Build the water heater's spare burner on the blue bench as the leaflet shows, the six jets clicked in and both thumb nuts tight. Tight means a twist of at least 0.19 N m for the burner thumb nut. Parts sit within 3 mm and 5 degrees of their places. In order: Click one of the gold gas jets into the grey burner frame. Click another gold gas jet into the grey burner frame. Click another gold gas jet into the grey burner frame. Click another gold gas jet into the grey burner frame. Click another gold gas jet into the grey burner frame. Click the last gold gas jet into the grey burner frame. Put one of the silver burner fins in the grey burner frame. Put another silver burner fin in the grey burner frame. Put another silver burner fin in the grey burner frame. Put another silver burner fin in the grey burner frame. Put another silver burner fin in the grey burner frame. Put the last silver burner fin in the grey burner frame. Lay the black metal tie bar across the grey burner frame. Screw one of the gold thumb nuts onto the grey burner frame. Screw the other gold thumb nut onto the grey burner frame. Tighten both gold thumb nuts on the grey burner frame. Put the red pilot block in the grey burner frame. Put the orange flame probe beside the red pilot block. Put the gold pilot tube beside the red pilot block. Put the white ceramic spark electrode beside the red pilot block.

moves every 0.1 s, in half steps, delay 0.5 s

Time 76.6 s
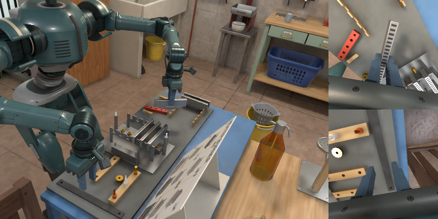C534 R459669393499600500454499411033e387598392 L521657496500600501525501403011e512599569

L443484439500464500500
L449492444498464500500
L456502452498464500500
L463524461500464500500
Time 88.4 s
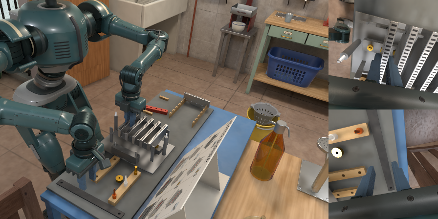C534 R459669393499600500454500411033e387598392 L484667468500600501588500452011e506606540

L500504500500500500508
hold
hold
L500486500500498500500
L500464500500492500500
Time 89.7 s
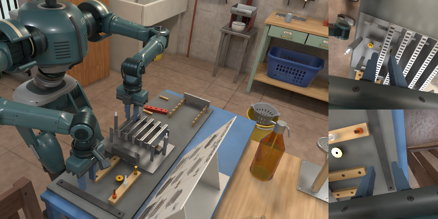C534 R459669393499600500454500411033e387598392 L488657471500600501594500467022e508600545

L575510574500462500500
L575510576502462500500
L575510576502462500500
L573510574500462500500
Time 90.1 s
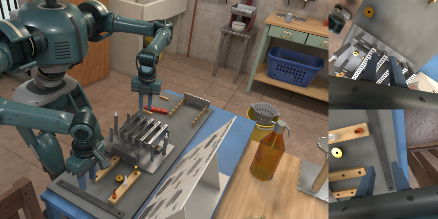C534 R459669393499600500454500411033e387598392 L502656486500600501600500495022e512599562

L573510574500462498500
L575510576500462498500
L575510574500464500500
L575510574500464500500
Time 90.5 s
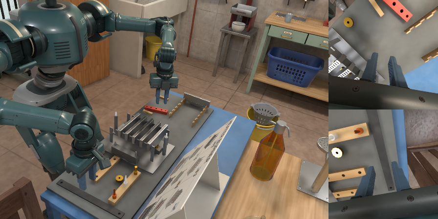C534 R459669393499600500454500411033e387598392 L518658502499600501597500524022e512600578

L575510574500462500500
L575510574500462500500e492496525
L572512572500462498500
L566518567500462498500
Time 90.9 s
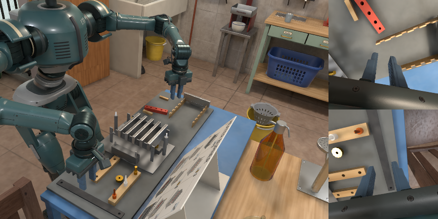C534 R459669393499600500454500411033e387598392 L535660519500600500586500551022e509601590

L551530552502466500500
L528540528502474500500
L511536511500484498500
L502518504
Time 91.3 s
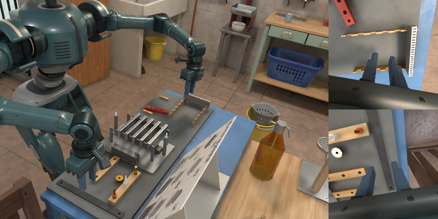C534 R459669393499600500454500411033e387598392 L551663535499600500568501573022e507601596

L500504500500498500500
L500500498
hold
L500508500
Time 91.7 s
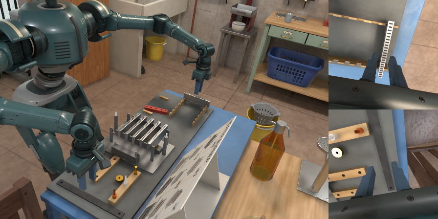C534 R459669393499600500454500411033e387598392 L560670544499600500550500587022e507604596

L500524498
L500534498
L500534500
L500524500
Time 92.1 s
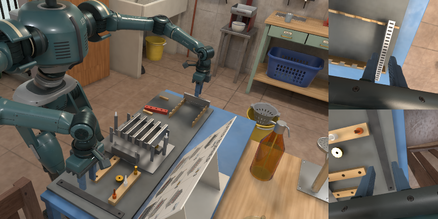C534 R459669393499600500454500411033e387598392 L560671544499600500548500588022e507605596

hold
L500502500
L500500500500500500478
hold
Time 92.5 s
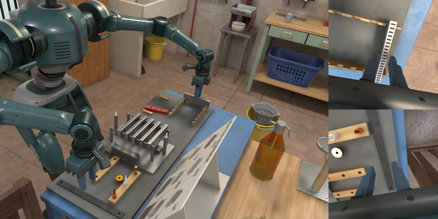C534 R459669393499600500454500411033e387598392 L560676544499600500548500588022e507607595

hold
hold
L500496500
L500480500
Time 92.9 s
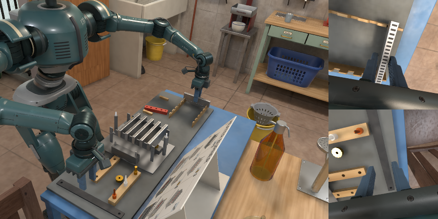C534 R459669393499600500454500411033e387598392 L560678544499600500548500588021e507608595

L498462498500504500500
L485446487500516500500
L470444474500528500500
L448456456500534500500
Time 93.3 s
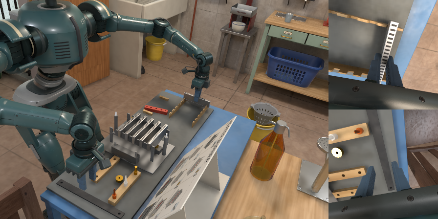C534 R459669393499600500454500411033e387598392 L560678544499600500548500588011e507608595

L431472440500536500500
L424478432500536500500
L424480432500536500500e508488479
L422482430500536502500e510486473
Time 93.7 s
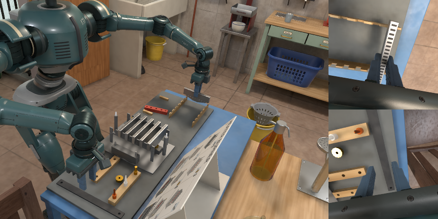C534 R459669393499600500454500411033e387598392 L557668541500600500558500582011e507604597

L422482432500534502500
L422482432500536502500
L422480432500536500500
L422482432500536500500
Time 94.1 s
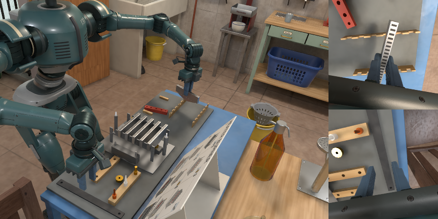C534 R459669393499600500454499411033e387598392 L541663528500600500578499563011e508602595

L424482432500536500500
L422480430500536502500
L422480432500534502500
L424482432500534500500
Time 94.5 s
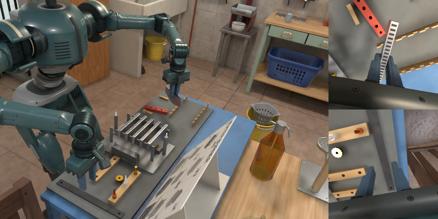C534 R459669393499600500454499411033e387599392 L524659513500600501592500540011e510600586

L424482432500536500500
L422480432500536500500
L424482434498534500500
L428490438498536500500e486490427
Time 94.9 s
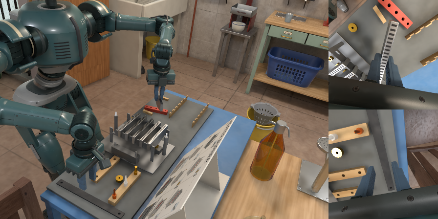C534 R459669393499600500454499411033e387599392 L507654498500600501599500513011e512599572

L437502443500536502500e482494429
L450524454500536502500
L461544467500534500500
L478550482498528500500
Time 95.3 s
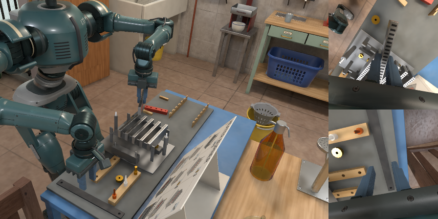C534 R459669393499600500454499411033e387599392 L490650483500600501599500486011e511597555

L491546493498520500500
L500526498500510500500
L500508500
hold
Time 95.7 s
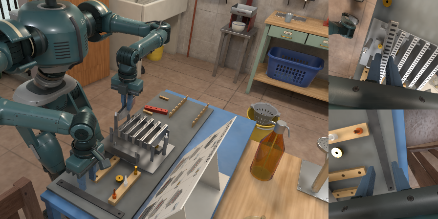C534 R459669393499600500454499411033e387598392 L478655473500600501592500460011e507598542

hold
R500514500 L500504500
R500532500 L502508500
R500548500 L502514498
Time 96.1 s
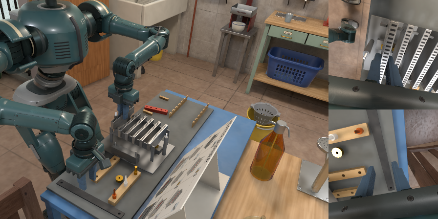C534 R459669393499600500454500411033e387598392 L477661472500600501588501452011e506602541

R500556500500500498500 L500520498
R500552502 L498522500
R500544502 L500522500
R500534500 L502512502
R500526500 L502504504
